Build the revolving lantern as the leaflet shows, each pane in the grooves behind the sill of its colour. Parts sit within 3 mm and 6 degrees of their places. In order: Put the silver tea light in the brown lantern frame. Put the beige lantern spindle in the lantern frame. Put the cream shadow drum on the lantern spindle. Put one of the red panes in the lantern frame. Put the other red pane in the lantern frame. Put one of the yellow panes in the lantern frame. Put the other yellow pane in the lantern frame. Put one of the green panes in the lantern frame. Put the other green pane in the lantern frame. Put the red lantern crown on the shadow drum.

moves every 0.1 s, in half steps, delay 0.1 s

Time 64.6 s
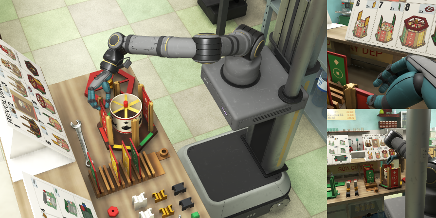C552 R455832520520575436408491461015t513525605i518553605m504553605e540779535

R534472384502504502500e568486458
R535490374e564494460
R535504370502502500500e558502463
R533520376502502500500e550512465
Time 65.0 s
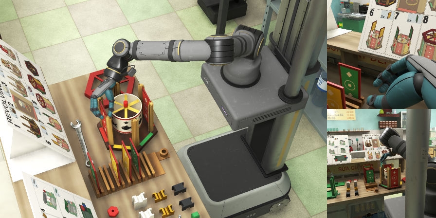C552 R460828502518576437408491463015t513525605i518553605m504553605e550777529

R532534386e540520466
R525540412500502502500
R517540439
R510528465
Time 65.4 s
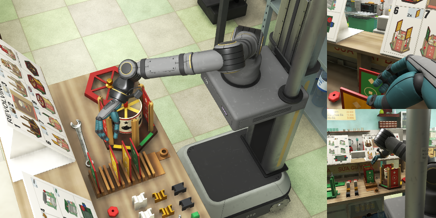C552 R464833485518576438407491463015t513525605i518553605m504553605e555780524

hold
hold
R500502500
hold
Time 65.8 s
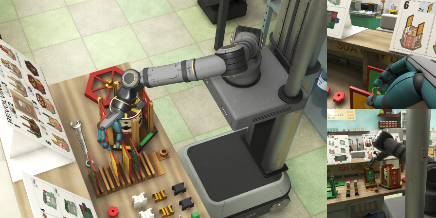C552 R465836482517576438407491464015t513525605i518553605m504553605e556781524

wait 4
R498498504
hold
hold
R498500502
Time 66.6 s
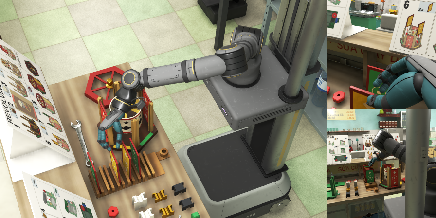C552 R465836482517576438407491464015t513525605i518553605m504553605e555781524

R498504498
R500514492
R503522484
R505528480
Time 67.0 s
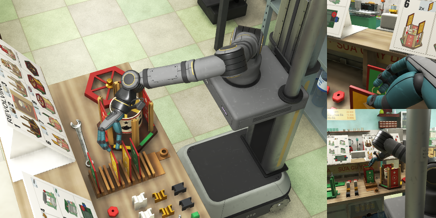C552 R465837481517576438407491464015t513525605i518553605m504553605e555782523

R505526478
R503518484
R502510492
hold
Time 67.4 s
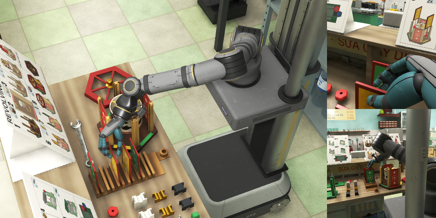C552 R466841478517576438407491464015t513525605i518553605m504553605e555784522

Rt500505500i500498500m500497500
R500500502t500507500i500496500m500495500
Ri500496500
Rt500506500i500495500m500495500
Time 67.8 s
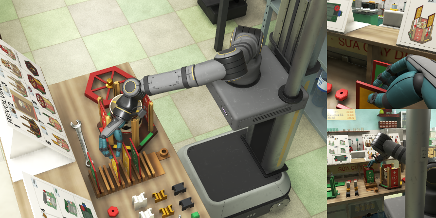C552 R466841478517576438407491464007t513531605i518550605m504549605e555784522

Rt499506500i500495500m500495500
Ri500495500m500495500
Rt500503499i499499500m500499500
Rt501508497i499497498m500498498
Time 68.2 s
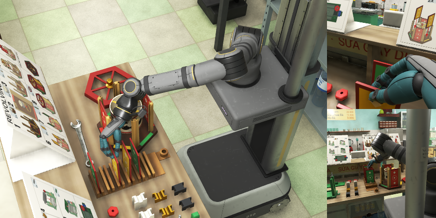C552 R466841478517576438407491464002t513532606i518547606m504547606e555784522

hold
Rt500509497i500495498m500496498
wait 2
R498476502
R498450502e510484505
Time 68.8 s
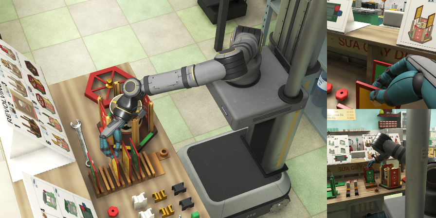C552 R466841478517576438407491464001t513534605i518548605m504547606e555783522

R500414502e517470511
R500394502500504500500e521462517
R499390510500516500500e533458516
R495400516500530500500
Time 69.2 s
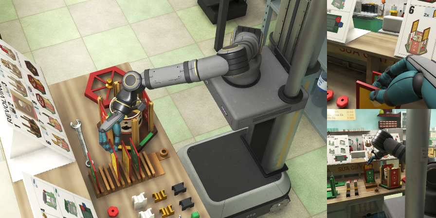C552 R466829478516576438407491464001t513534605i518547605m504547606e559778525

R495414522500542500500
R495424524500548500500
R495432526500550500500
R498436528500550500500
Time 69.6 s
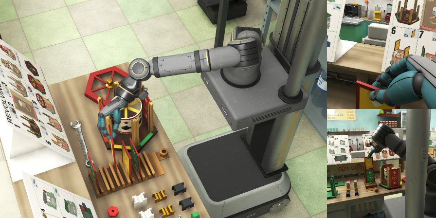C552 R465815481503577436401491485001t513534605i518547605m504547606e567773526

R500442528498550500500e555504489
R500448528498550500500e551516483
R502452528500550500500e549528477
R504456528500550500500e543538474
